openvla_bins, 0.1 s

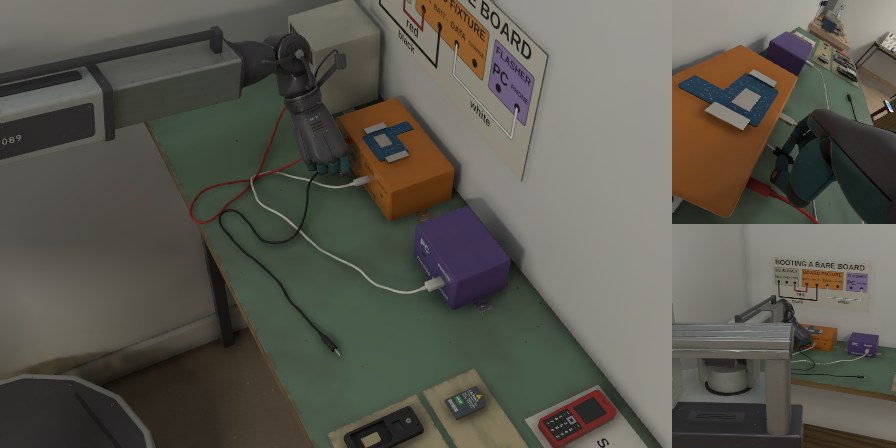R 2 -103 1576, 15 49 86, 38 77 -50, 0, tips 19 38 104, 19 56 103, 7 33 70, -8 29 65, -17 31 57. Camera 1994, -1 -66 -75

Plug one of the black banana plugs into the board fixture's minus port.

127 128 129 128 126 125 0 128 128 128 127 129 129 128 128 127 128 128 128 128 128 128
